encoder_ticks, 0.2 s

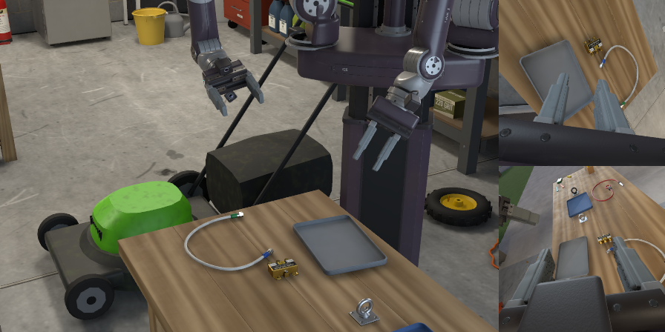R joints 72 30 41 112 -108 -73 8, 309 -306 270, 76 58 -28, 55 -81 -20, 77. L joints -22 2 69 91 -34 -22 -121, 427 -15 210, 46 -42 -78, -10 -90 42, 34. Torso joints 848. Camera 1724 68 818, -87 -22 -43, -24 97 -2
2871,2395,2516,3327,814,1223,2138,77,1792,2067,2828,3085,1658,1801,672,34,848

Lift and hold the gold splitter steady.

2703,2443,2433,3261,723,1293,2364,77,1738,2086,2819,3079,1803,1846,816,34,848
